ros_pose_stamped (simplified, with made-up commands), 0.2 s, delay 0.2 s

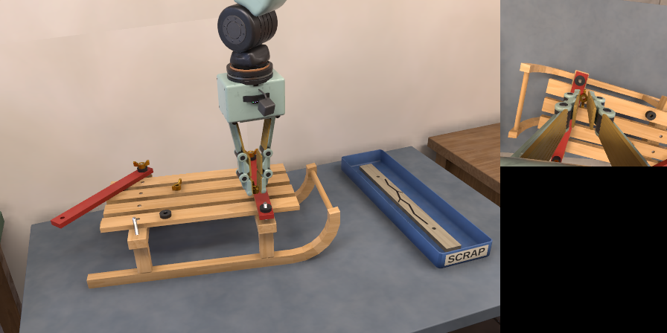R 676 209 215, 2 0 -100, 37 93 1, 17. Base. Camera -97 773 764, 72 -52 -47, -61 -79 -5
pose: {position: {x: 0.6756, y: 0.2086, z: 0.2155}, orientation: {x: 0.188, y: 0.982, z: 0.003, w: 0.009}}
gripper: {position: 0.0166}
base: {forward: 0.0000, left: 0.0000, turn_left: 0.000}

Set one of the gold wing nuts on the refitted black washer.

pose: {position: {x: 0.6431, y: 0.2089, z: 0.2088}, orientation: {x: -0.068, y: 0.998, z: -0.001, w: 0.004}}
gripper: {position: 0.0000}
base: {forward: 0.0000, left: -0.0001, turn_left: 0.000}
